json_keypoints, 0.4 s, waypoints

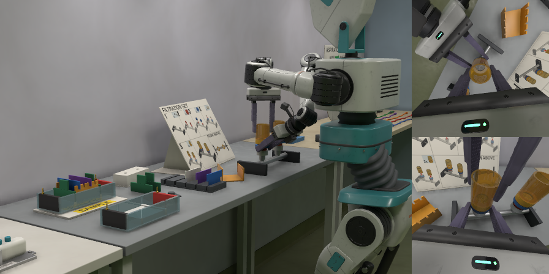R 468 -111 876, 80 -17 -57, -21 -98 0, 56. L 479 -114 950, 0 0 -100, 71 70 0, 57. Base. Camera -700 1898 1281, 58 -80 -15, -81 -59 0
{"right": {"points": [372.0, -90.5, 944.0, 476.5, -74.0, 875.7, 460.5, -148.6, 875.8]}, "left": {"points": [477.9, -114.0, 1069.8, 506.1, -86.7, 950.0, 450.9, -140.9, 949.7]}, "base": [0.0, 0.0, 0.000]}

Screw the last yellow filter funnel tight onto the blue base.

{"right": {"points": [372.9, -91.0, 943.4, 476.2, -79.6, 874.7, 462.1, -144.5, 874.8]}, "left": {"points": [478.1, -113.9, 1069.8, 510.5, -82.4, 950.0, 446.8, -145.1, 949.6]}, "base": [0.0, -0.1, 0.000]}
